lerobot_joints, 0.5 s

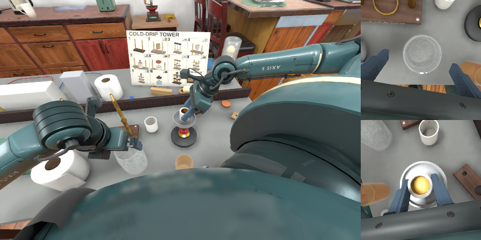R joints 19 95 -33 133 -88 47 -15, 355 -274 164, 31 41 -86, 80 -61 0, 37. L joints 67 17 -73 122 -122 99 55, 361 -25 176, 26 -20 -94, -63 -77 -1, 110. Torso joints 496. Base. Head -38 50. Camera 89 -47 540, 51 -40 -77, -61 -79 0
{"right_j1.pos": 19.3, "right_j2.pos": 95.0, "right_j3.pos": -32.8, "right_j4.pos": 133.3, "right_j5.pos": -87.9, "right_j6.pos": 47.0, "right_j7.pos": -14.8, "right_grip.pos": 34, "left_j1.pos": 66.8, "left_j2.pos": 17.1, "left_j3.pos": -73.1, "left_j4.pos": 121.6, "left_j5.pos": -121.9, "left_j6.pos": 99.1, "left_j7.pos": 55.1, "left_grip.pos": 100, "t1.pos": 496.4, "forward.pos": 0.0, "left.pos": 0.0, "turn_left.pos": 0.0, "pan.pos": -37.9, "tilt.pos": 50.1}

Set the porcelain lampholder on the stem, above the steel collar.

{"right_j1.pos": 19.3, "right_j2.pos": 95.0, "right_j3.pos": -32.9, "right_j4.pos": 133.6, "right_j5.pos": -88.9, "right_j6.pos": 47.0, "right_j7.pos": -14.1, "right_grip.pos": 71, "left_j1.pos": 66.8, "left_j2.pos": 17.2, "left_j3.pos": -73.1, "left_j4.pos": 121.6, "left_j5.pos": -121.8, "left_j6.pos": 99.1, "left_j7.pos": 55.1, "left_grip.pos": 100, "t1.pos": 496.1, "forward.pos": 0.0, "left.pos": 0.0, "turn_left.pos": 0.0, "pan.pos": -37.8, "tilt.pos": 50.0}
